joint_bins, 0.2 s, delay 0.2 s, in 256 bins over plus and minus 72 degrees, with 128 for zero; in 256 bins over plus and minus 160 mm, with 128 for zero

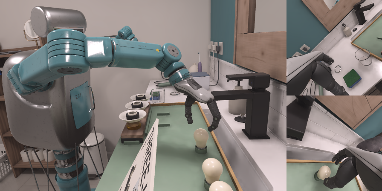R joints 120 35 -117 78 72 -74 87, 655 -301 116, 0 0 -100, 76 -65 0, 56, tips 15 11 124, 24 82 125, 6 83 125. L joints 124 81 -83 129 -95 87 -132, 428 333 227, 0 0 -100, -100 0 0, 96, tips 15 12 123, 21 -106 124, 4 -106 125. Torso joints 255. Base. Camera 567 -836 368, -14 95 -28, 99 11 -9

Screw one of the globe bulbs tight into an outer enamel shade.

127 128 128 128 127 129 129 150 128 128 128 128 128 128 128 128 128 128 128 128 128 128 128 128 255 128 128 128 128 128 128 128 128 128 128 128 128 128
